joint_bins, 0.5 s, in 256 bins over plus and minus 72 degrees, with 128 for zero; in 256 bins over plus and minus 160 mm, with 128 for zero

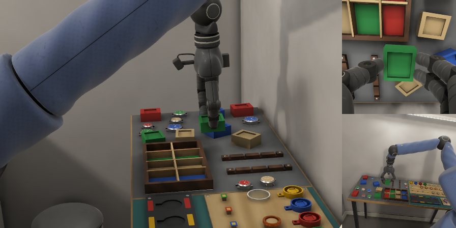R joints 128 25 -118 106 -69 27 115, 743 -79 97, 5 1 -100, 59 81 4, 48, tips 0 -35 176, 15 35 178, -15 35 178. Torso joints 416. Base. Camera -157 -1076 550, 58 75 -32, 78 -62 -5

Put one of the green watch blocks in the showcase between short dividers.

130 136 132 152 129 121 142 56 128 128 128 128 128 128 128 128 128 127 128 128 128
